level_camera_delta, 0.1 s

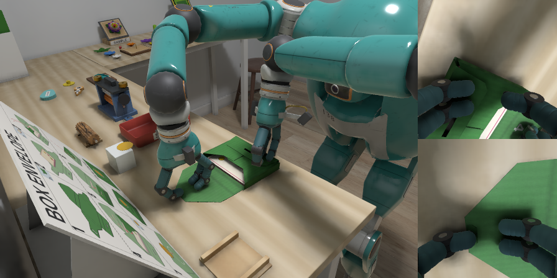R -75 434 493, 5 100 5, 79 -7 60, 22, tips 0 -20 129, 12 19 131, -12 19 131. L 88 406 542, -19 95 -25, -41 -31 -86, 26, tips 0 23 130, 12 -21 130, -12 -21 131. Base. Camera 436, -4 53 85, 100 7 0

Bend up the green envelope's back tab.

R496498497501500499501t500499501i500500499m500500500 L499506498499500501503t500500500i500496504m500499500 B500500500
